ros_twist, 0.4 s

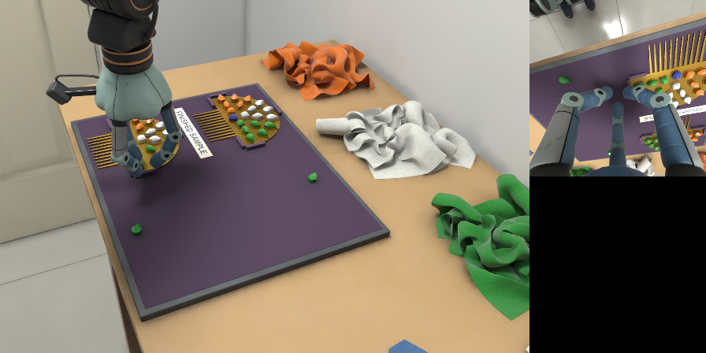R 404 228 860, 0 0 -100, 71 71 0, 19, tips 0 -17 147, 15 9 147, -15 9 146. Base. Camera 278 -388 1335, 36 69 -63, 90 -43 3

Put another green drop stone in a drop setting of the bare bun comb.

twist: {linear: {x: -0.071, y: -0.169, z: -0.002}, angular: {x: 0.00, y: 0.01, z: 0.04}}
gripper: {position: 0.019}
thumb: {thumb_x: 0.000, thumb_y: -0.003, thumb_z: 0.001}
index: {index_x: 0.000, index_y: 0.000, index_z: 0.000}
middle: {middle_x: 0.000, middle_y: 0.000, middle_z: 0.000}
cmd_vel: {linear: {x: 0.000, y: 0.000}, angular: {z: 0.000}}
